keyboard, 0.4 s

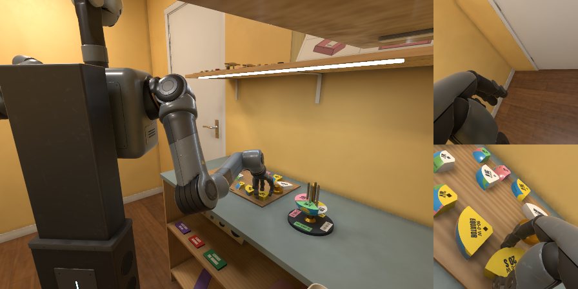R 185 462 879, -6 100 -1, 66 5 75, 68, tips 17 32 123, 27 88 125, 6 146 109, -16 87 121. L -763 87 1046, 1 100 0, -6 0 -100, 96, tips 17 13 122, 29 -106 123, 6 -107 125, -18 -107 121. Base. Camera 495, 0 25 97, 100 1 0

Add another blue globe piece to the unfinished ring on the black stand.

R> d14 r60 s12 e5 z2 thumb -1 -6 2 index 1 5 -2 middle 0 10 -10 ring 0 3 0
